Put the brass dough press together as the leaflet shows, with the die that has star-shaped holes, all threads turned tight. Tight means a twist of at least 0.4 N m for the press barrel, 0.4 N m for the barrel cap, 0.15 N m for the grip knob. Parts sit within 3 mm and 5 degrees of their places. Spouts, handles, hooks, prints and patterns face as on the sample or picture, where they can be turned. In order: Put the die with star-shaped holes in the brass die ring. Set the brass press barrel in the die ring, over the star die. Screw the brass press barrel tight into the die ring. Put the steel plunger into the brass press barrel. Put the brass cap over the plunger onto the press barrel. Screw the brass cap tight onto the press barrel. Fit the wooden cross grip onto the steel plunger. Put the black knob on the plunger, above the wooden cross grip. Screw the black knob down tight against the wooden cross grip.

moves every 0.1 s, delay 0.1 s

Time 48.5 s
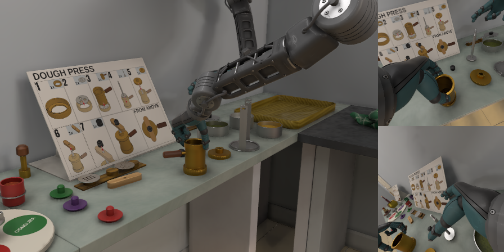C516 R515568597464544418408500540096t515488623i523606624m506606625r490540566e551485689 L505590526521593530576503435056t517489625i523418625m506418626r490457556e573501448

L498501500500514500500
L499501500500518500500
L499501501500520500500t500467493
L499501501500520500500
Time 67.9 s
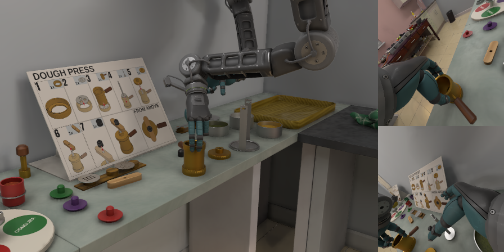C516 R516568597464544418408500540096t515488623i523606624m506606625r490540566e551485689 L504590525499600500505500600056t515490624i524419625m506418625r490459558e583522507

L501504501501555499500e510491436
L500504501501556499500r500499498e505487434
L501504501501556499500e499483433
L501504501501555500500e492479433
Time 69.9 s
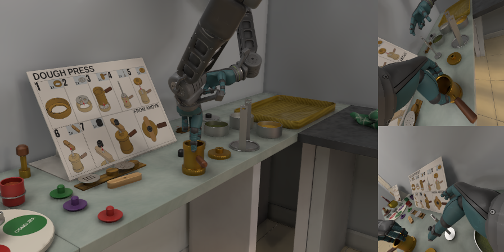C516 R516568597464544418408500540096t515488623i523606624m506606625r490540566e551485689 L506591527499600500478500402056t515490624i524419625m506419625r490457556e522483441

L502503498499552499500
L502503499499555499500e461504531
L502503498499556499500
L502503498499556499500e461502539
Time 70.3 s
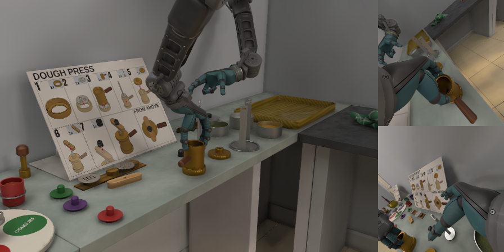C516 R516568597464544418408500540096t515488623i523606624m506606625r490540566e551485689 L507591526500600500417500444056t516490624i524419625m506419625r490457556e507484452

L501503498499555500500
L501503498499555500500
L501503497499555500500e478506539
L500504497499556500500e485510535
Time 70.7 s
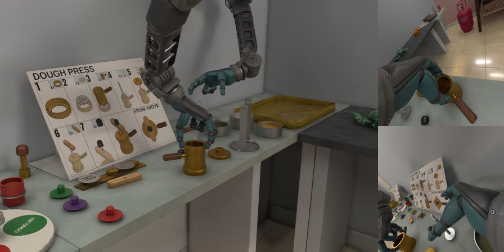C516 R516568597464544418408500540096t515488623i523606624m506606625r490540566e551485689 L507591525500600501400500508056t516490624i524419625m506419625r490457556e497485463

L499504498499552500500e493513528
L499503499499541500500e501515518
L499503499499528500500e505513509
L499503499499514501500
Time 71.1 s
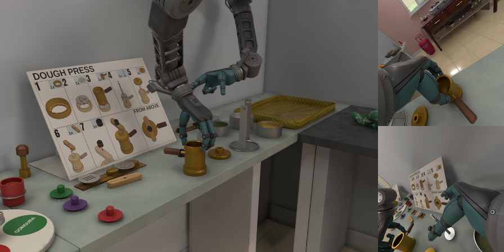C516 R516568597464544418408500540096t515488623i523606624m506606625r490540566e551485689 L507591525500600500428500569056t515490624i524419625m506419625r490457556e494490475

L499503499500505501500
hold
hold
L499497499t502461491i498519497m500518496
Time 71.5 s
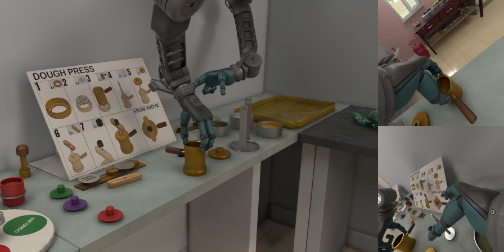C516 R516568597464544418408500540096t515488623i523606624m506606625r490540566e551485689 L507591525500600500431500572056t515490624i524419625m506419625r490457556e494490475

L499491499500499500500t503455487i498523496m500521495
L498491497500490500500t503454486m500522494
L495492496500477500500t503453486
L493495491500463500500i497524495
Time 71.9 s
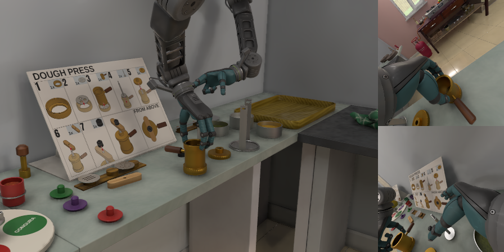C516 R516568597464544418408500540096t515488623i523606624m506606625r490540566e551485689 L506590524500600500421500561056t514490624i524419625m506418625r490457556e496490471

L491496489500452501500
L490497487500447501500
L490497488500445501500e531496461
L490497488500445501500e533494462
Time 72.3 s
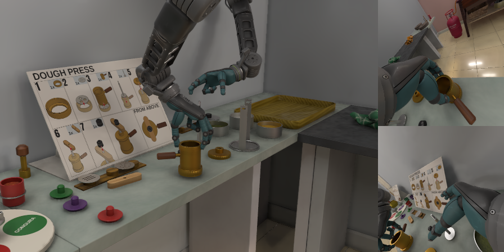C516 R516568597464544418408500540096t515488623i523606624m506606625r490540566e551485689 L502589519500600499400500493056t513490624i524419625m506418625r490457556e507490456

L490496489500446501500t506453486e536493464
L490496489500446501500e539492466
L490497489500446501500e541491469
L490497489500446501500e542490472
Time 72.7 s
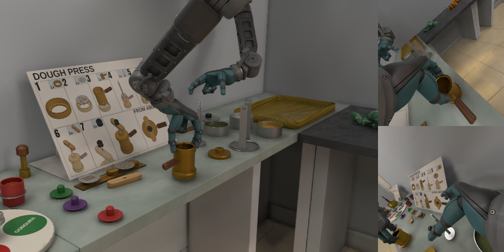C516 R516568597464544418408500540096t515488623i523606624m506606625r490540566e551485689 L498589515501600499434500425056t515490624i524419625m506419625r490457556e523487443

L490496489500446501500e541489475
L489496490500446501500e538488479
L489496490500447502500e533488483
L490496492500456502500
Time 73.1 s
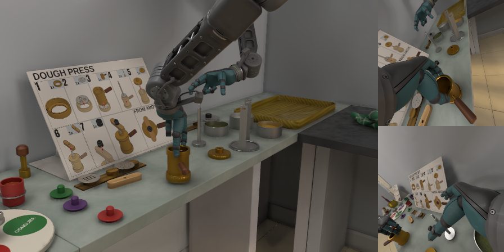C516 R516568597464544418408500540096t515488623i523606624m506606625r490540566e551485689 L494589510501600499506499400056t515490624i523419625m506419625r490457556e538483435

L493497496500468501500
L495502499500483501500
L498507501
L499506500
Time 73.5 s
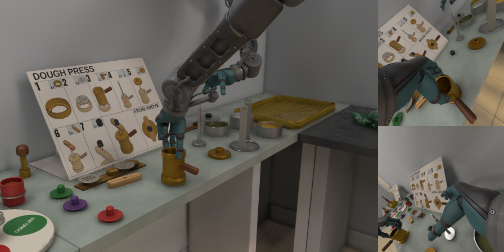C516 R516568597464544418408500540096t515488623i523606624m506606625r490540566e551485689 L492591509500600500535500406056t515490624i523419625m506419625r490457556e542483434

hold
hold
L501504499
L501506499
L501508499
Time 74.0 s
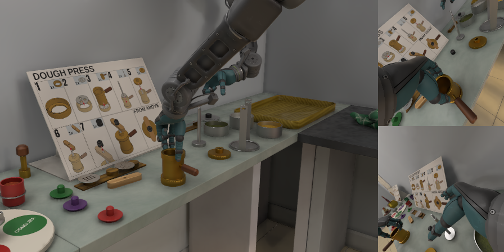C516 R516568597464544418408500540096t515488623i523606624m506606625r490540566e551485689 L492591509500600501535501406056t515490624i523420625m506419625r490457556e542484434

L501510499
L502510499499503499500
L502510499499507499500
L502510499499511499500
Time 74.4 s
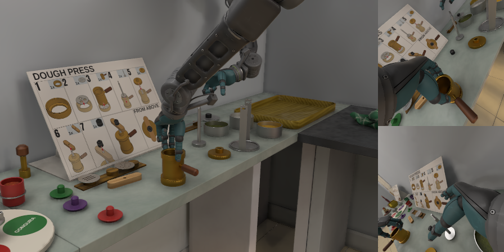C516 R516568597464544418408500540096t515488623i523606624m506606625r490540566e551485688 L491591509500600500531500405056t517490625i523420625m506420624r490457556e541484435

L502510499499514500500
L502510499500516500500
L502510499500517500500e488505506
L502510499500517500500
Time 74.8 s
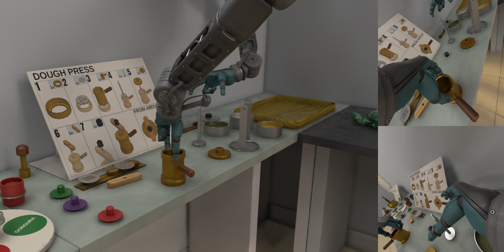C516 R516568597464544418408500540096t515488623i523606624m506606625r490540566e551485689 L491591509500600501511501401056t518490625i523420625m506420624r490457556e537484436

L502510498500517500500
L502510498500516499500
L502510498499516499500
L502510498499517500500
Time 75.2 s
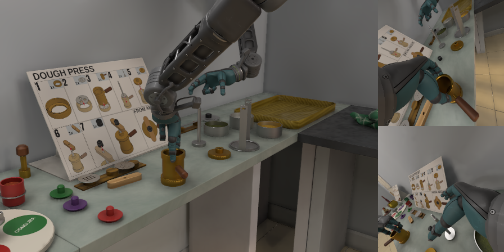C516 R516568597464544418408500540096t515488623i523606624m506606625r490540566e551485689 L491591509501600500489500401056t518490624i523419625m506420624r490457556e533485437

L502510498500517500500
L501510498500516500500
L501510498500516500500
L501510498499517500500
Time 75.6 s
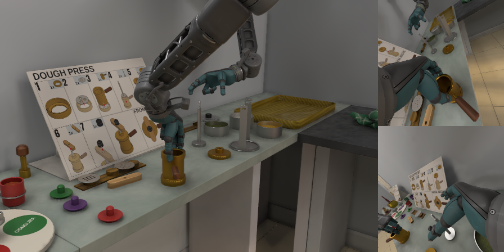C516 R516568597464544418408500540096t515488623i523606624m506606625r490540566e551485689 L491592509500600500469500405056t519490624i523419625m506420624r490457556e530486439

L502510498499517500500
L502510499500514500500e487503508
L503510499500510500500e490503507
L503510499500506500500
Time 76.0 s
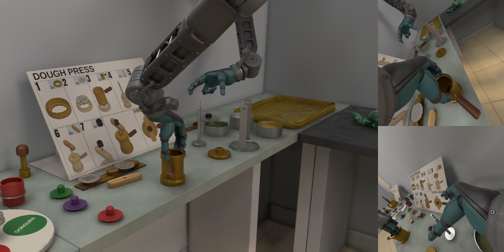C516 R516568597464544418408500540096t515488623i523606624m506606625r490540566e551485689 L491592509500600500451500413055t521490624i523419625m506420624r490457556e526487441

hold
hold
R495497494t500505501i500493501m500494500e494503501 L503506499499498500500
R490493486501499500500t500511501i500492501m500488500e490506501 L503502499499495500500
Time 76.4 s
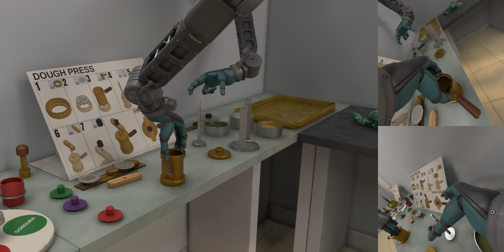C516 R515567596464544418408500540096t515489623i523603625m506605625r490540566e550486689 L491591509500600500450500413055t521490624i523419625m505420624r490457556e525487442

R483490474502497499500t500508501i501493501e493509498 L503501499500492500500
R479490464502496499500t500506500i501495500m500495500e499512493 L502500499500490500500
R476491456502494499500t500505501i500497500r500500499 L502499499500490500500t503453486i499523496
R475495453502492499500t500512501i499494500m500495500r500500497 L501500500500489500500
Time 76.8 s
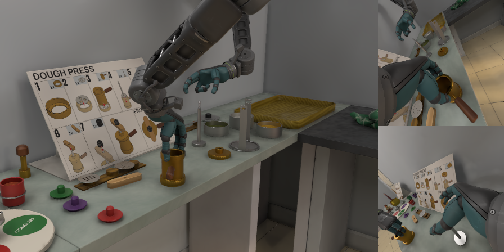C516 R507564582469547417406500535080t515499625i524594626m506595625r490540566e549491686 L491591508500600500462500408056t516490624i524419625m506419625r490457556e528486440

R475499452502491499500t500499500i499500500m500499500r501500500 L500500500500486500500
R476502452502490500500t500496499i500501500r500500501 L500500500500482500500
R477506452502488500500 L500500500500480500500t506454486m499523494
R477509452503487500500 L500500500500480500500
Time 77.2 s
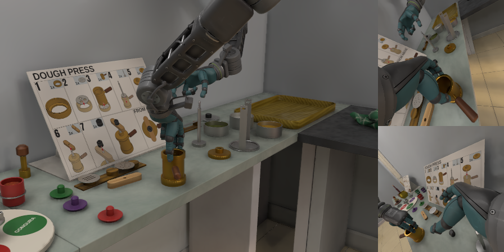C516 R499564565480549415403500523079t515500625i523594626m506594625r490540566e550499679 L492591508500600500481500402056t518490624i525419625m506419625r490457556e531485438

R478513452503486499500e485530470 L500500501500480500500
R480517452502484499500 L500500500499481500500t503453486i497524496m500521494
R480521454502483500500 L500500500500484500500
R482524456502482500500 L499500500500488500500
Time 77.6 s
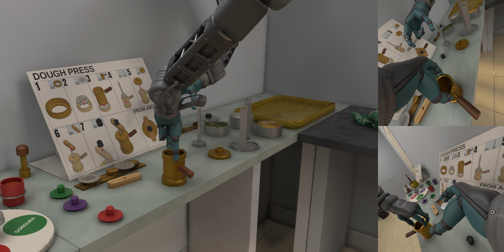C516 R491570544498552414400500502080t515499624i523594626m506594625r490540566e544511666 L492591509501600500509500400055t522490625i524419625m505420625r490457556e536484436

R485528459503482500500
R486530463503482501500
R489533468503481501500
R491535471502481500500 L500500500
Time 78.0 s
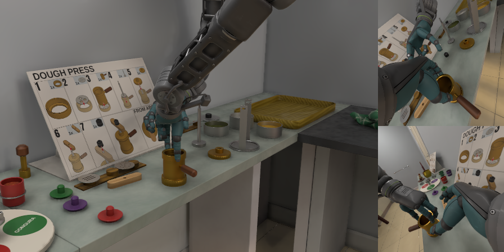C516 R485583525522555419404499473080t515499624i523594626m506594625r490540566e520522651 L492591509501600500516500401055t522490625i523419626m505420625r490457556e538484435

R492537475502481500500
R495536478502482500500
R497530484502485501500
R499523490501489501500
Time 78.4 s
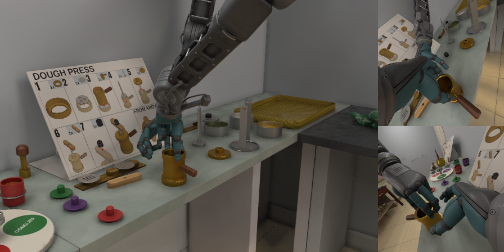C516 R484597516541556428413499450080t515499624i523594626m506594625r490540566e508525637 L491591509501600500516500401055t522490625i523419626m505420625r490457556e538484435

R500514496501494501500
R500506499
hold
hold
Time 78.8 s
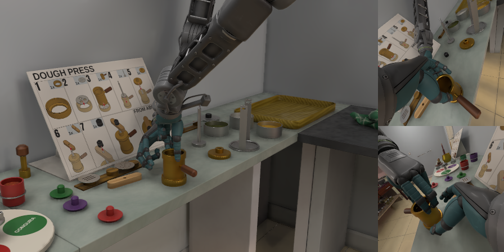C516 R484600515544557431416499446080t515499624i523594626m506594625r490540566e507525633 L491591509501600500516500401055t522490625i523419626m505420625r490457556e538484435

hold
hold
L500501500
L501501499
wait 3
R505505495
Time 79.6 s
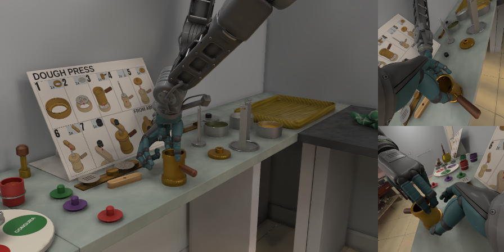C516 R484600515544557431416499446080t515499624i523594626m506594625r490540566e507525633 L491591509500600501516500401055t522490625i523419626m505420625r490457556e538484435

R510509489
R514512484
R512513485
R510513486
